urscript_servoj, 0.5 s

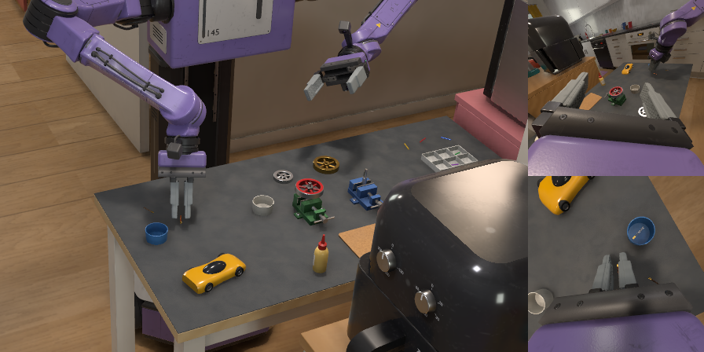R joints -62 123 -134 107 51 69 59, 570 -327 32, 42 -18 -89, -39 -92 0, 15. L joints 130 57 35 135 -60 33 115, 488 55 201, 62 -78 -7, -72 -54 -43, 94. Torso joints 661. Camera 1895 -910 1092, -72 42 -55, 46 88 7
servoj([-1.0797, 2.1434, -2.3321, 1.8710, 0.8953, 1.2111, 1.0331]) # right
rq_move(215) # right
servoj([2.2770, 0.9886, 0.6189, 2.3567, -1.0510, 0.5768, 2.0003]) # left
rq_move(0) # left
set_torso([0.661])

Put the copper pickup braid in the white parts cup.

servoj([-1.1233, 2.1545, -2.3320, 1.8554, 0.8726, 1.1794, 1.0709]) # right
rq_move(228) # right
servoj([2.2755, 0.9873, 0.6200, 2.3549, -1.0519, 0.5767, 2.0018]) # left
